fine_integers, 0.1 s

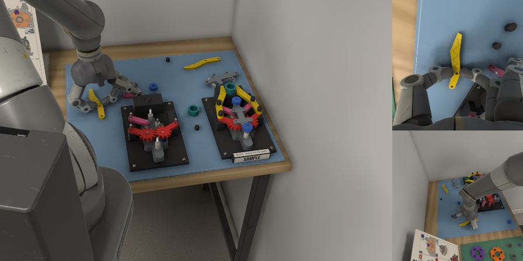R 534 95 809, 3 -4 -100, 61 -79 5, 11, tips 0 -20 157, 30 116 164, 0 14 160, -30 119 161. Base. Camera -352 -259 1658, 70 6 -71, 14 -99 5
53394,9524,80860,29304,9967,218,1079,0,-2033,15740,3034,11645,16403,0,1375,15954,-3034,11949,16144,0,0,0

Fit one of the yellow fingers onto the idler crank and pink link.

53401,9536,82248,29299,9962,228,0,0,-1660,15666,3034,11784,16330,0,917,15808,-3034,11349,16544,10,1,0
